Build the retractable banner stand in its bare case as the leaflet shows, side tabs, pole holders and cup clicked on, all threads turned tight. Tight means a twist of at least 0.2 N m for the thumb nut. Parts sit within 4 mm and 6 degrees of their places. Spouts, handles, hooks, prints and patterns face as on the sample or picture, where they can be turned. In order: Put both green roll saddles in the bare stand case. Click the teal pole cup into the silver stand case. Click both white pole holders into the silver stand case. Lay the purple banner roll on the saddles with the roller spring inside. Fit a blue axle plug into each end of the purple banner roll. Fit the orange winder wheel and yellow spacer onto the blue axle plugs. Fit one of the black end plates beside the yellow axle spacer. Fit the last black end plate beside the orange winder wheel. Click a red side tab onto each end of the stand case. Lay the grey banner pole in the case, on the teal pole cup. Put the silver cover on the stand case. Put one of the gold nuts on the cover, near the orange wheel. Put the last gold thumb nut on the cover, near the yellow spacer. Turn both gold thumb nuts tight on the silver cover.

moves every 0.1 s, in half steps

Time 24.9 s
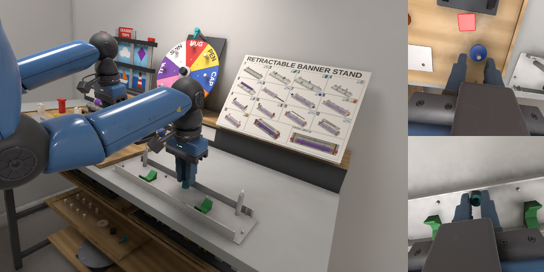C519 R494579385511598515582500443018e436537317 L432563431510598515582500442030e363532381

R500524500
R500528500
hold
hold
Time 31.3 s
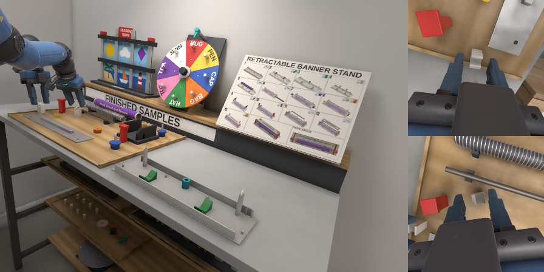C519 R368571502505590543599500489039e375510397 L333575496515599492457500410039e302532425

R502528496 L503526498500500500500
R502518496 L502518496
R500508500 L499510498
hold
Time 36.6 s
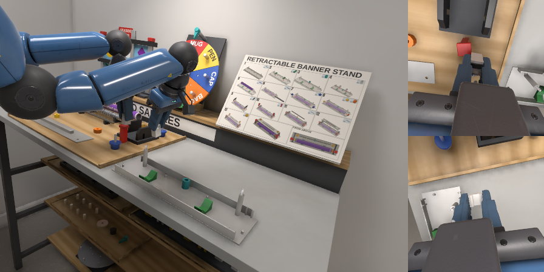C519 R466556420473589536557485581021e418527356 L438559440510598515582500442017e356511410

hold
hold
hold
hold
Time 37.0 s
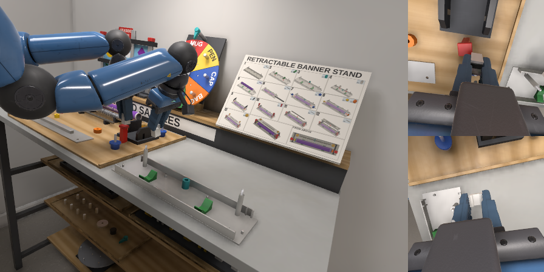C519 R465556420473589535558485581021e418527356 L438559440510598515582500442017e356511410

B499496500
B497489500
B495481500
B493474500
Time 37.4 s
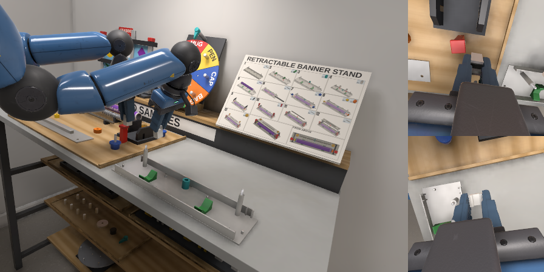C519 R468556416473590535557486581021e421527353 L441559437510598514582500442017e359511406

B492468500
B491462500
L503500498 B490458500
B488456500
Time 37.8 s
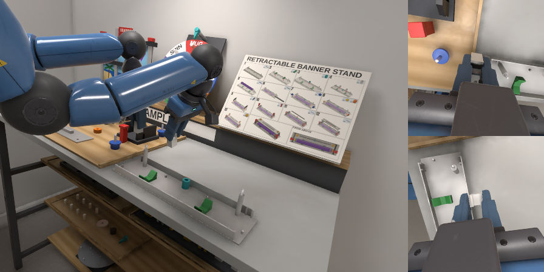C519 R481556402473589536558486580021e433527340 L454559423510598515582500442017e370511394

B488455500
B488455500
B489456501
B489458500
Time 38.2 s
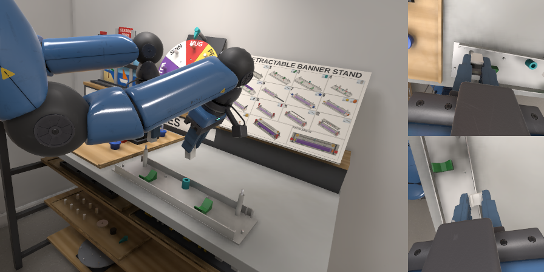C519 R495556387473589536557485581021e446527324 L467559407510598515582500442017e384511378

B490462500
B492467500
R497498502 B494473500
B495479500
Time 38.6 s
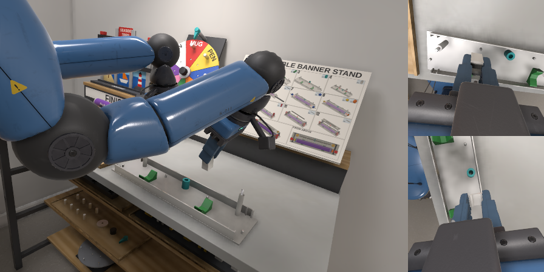C519 R505556376473589536558485580021e457527313 L477559396510598515582501442017e394511367

B496487500
B498494500
hold
hold
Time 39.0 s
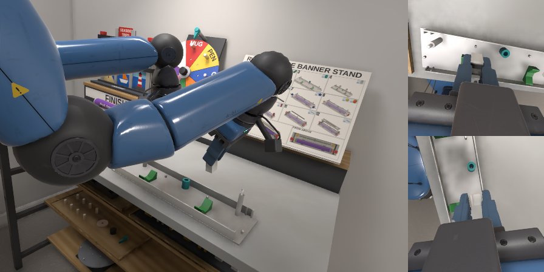C519 R506556374473589536558485581021e459527310 L479559394510598515582500442017e397511364

hold
hold
hold
hold
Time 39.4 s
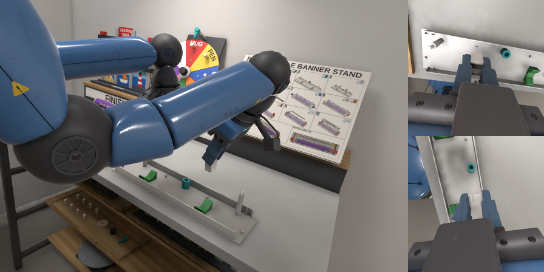C519 R506556374473589535557486581021e459527310 L479559395510598514582500442017e396511364

hold
hold
hold
R501510502497500502500 L500510500
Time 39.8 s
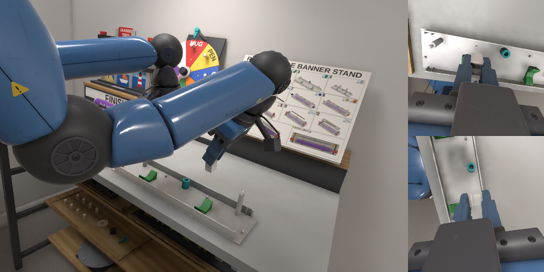C519 R506556374473590535558486581021e459527310 L479560395510598515582500442017e397511364

R504522502492500506500 L503520500
R507532502488498511500 L503532500
R510542503485498514500 L504542502
R507552502487500510500 L503552500
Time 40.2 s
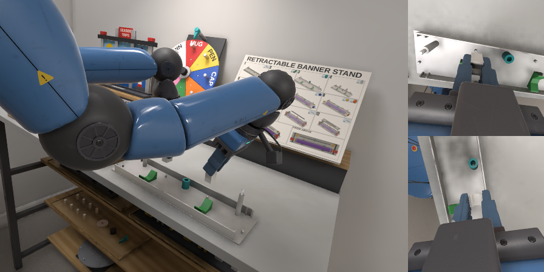C519 R507563375465590528557497582021e463524313 L479566395510598515582501442017e397510364

R504554502492500506500 L503552500499500498500
R500542500 L500542500
R500526500 L498528501
R499514498 L499514498500500500500
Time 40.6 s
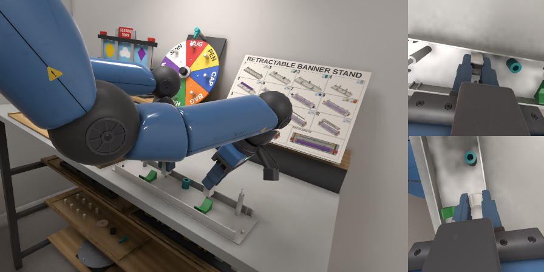C519 R508573375462589524557502582021e465523314 L480576395510599514582500442017e397510364

hold
hold
hold
R500500500498500501500 L498500501
R500502500 L498502501
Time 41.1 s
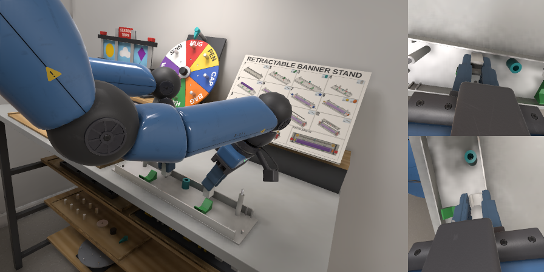C519 R508573375463589524557502582021e465523315 L480577395510599514582500442017e397510364

R500506500 L500506500
R498510501 L500510500
R500512500 L500512500
R500514500 L500514500
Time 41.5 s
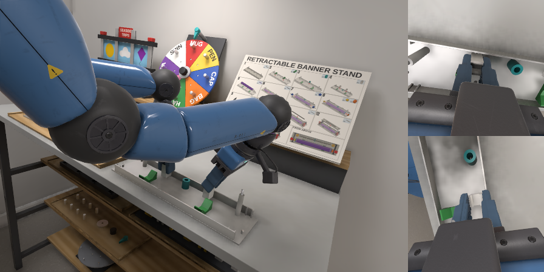C519 R508575375462589524557502582021e465522315 L480578395510598514582500442017e398509364

R500514500 L500514500
R500514500
hold
hold
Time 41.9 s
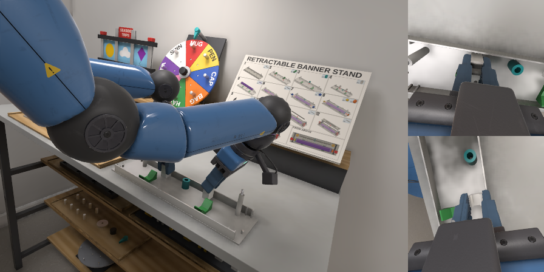C519 R508575375462589524557502582021e465522315 L480578395511598514582500442017e398509364

R500504500 L500504500
R500496500 L500496500
R500494500 L500494500
hold
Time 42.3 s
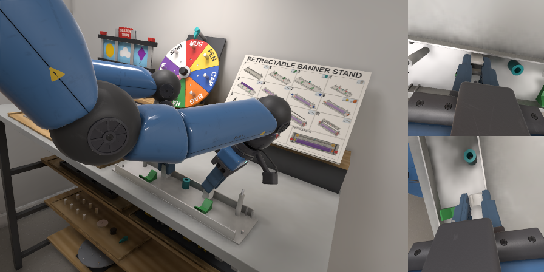C519 R508575375462589524557503582021e465523315 L480578395510599514582500442017e398509364

hold
hold
hold
hold
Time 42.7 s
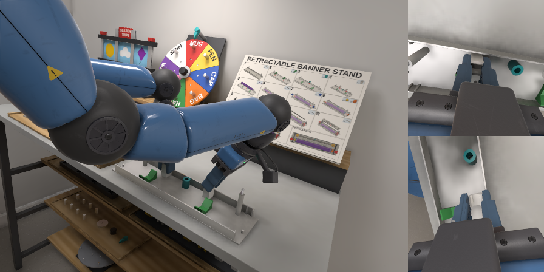C519 R508574375462589524557502582021e465523315 L480578395510598514582500442017e398509364

R498498504 L500498500500500503500
R496498505 L501498502
R496498505
L502498499
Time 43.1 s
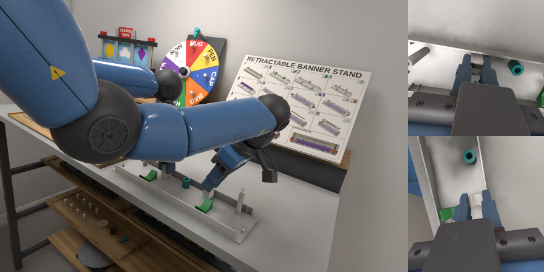C519 R508575376463590523557503582021e465523315 L480578395508599514582501443017e399508365

R497504502 L502502499
R496512501 L502508499
L502508499
hold
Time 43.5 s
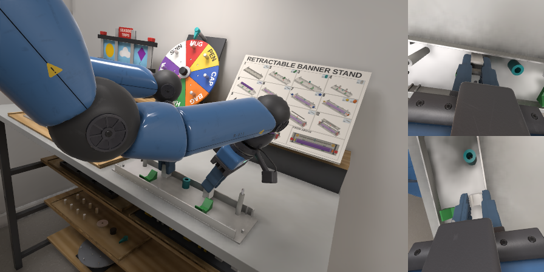C519 R508575376463590524557501582021e465522315 L480578395509599515582501443017e399507365

hold
R497502502 L502504499
R496496501 L502502499
R496494501 L502500499
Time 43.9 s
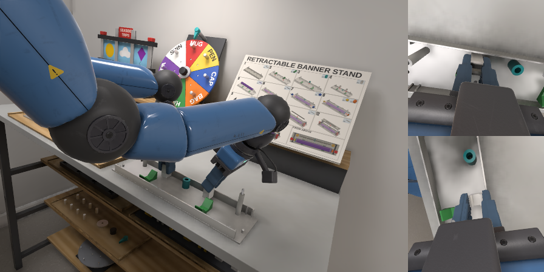C519 R508575376463590524557502582021e465523315 L480578395508599514582501443017e399508365

hold
hold
R497494502
R500496503501498504500
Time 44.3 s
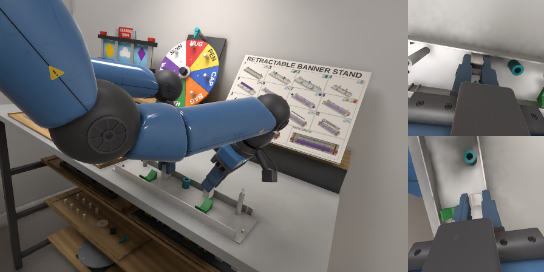C519 R508574376463590524557502582021e465523315 L480578395508599514582501443017e399508365

R500504503
R501512502
R498514501502500499500
hold
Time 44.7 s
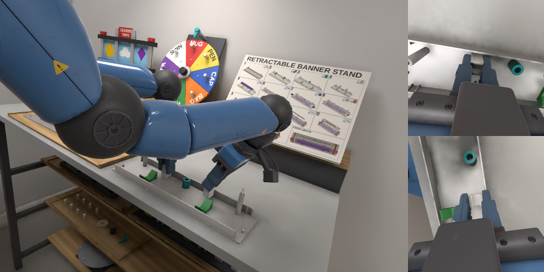C519 R508574376461589523557503582021e466521316 L480578395509599514582501443017e399508365

hold
hold
R498502501
R498492501
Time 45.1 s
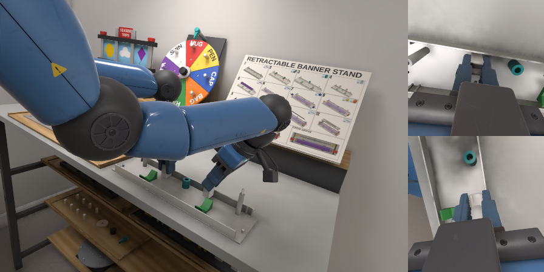C519 R508574376462589524557502582021e466522316 L480578395509599514582501443017e399508365

R498490501
R500494500
hold
hold
hold
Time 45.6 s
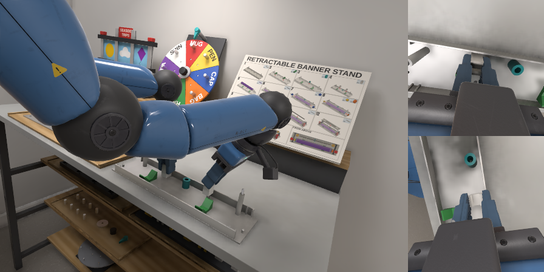C519 R508573376462589524557502582021e466522316 L480578395509599514582501443017e399508365

hold
R502500499
R503500498
hold
hold
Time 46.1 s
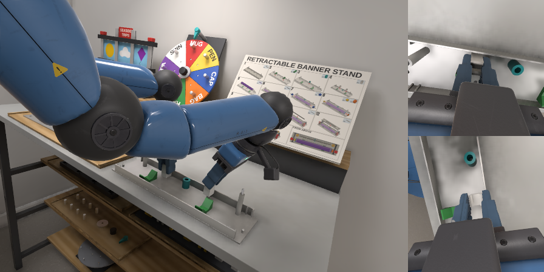C519 R508573376462589524557502582021e466522316 L480578395509599514582501443017e399508365

hold
R499504498
R498506497499498498500
R498508497
R499510498
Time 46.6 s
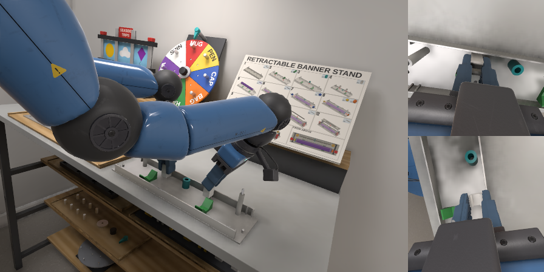C519 R508574376462590523556502583021e465522315 L480578395509599514582501443017e399508365

R499514498
R499516498
R499516498
hold
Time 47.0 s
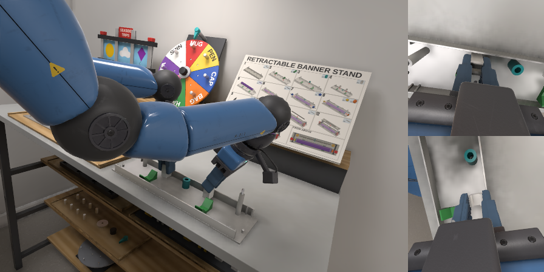C519 R508575376462589524556502583021e466522315 L480578395509599514582501443017e399508365

hold
R499504498
R499498498
R497496500
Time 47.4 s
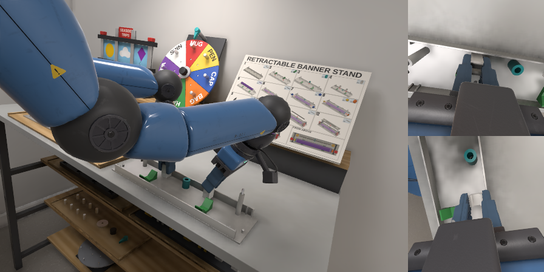C519 R508575376462590523556502583021e465522315 L480578395508599514582501443017e399508365

hold
hold
R499496498500500503500
R500496500
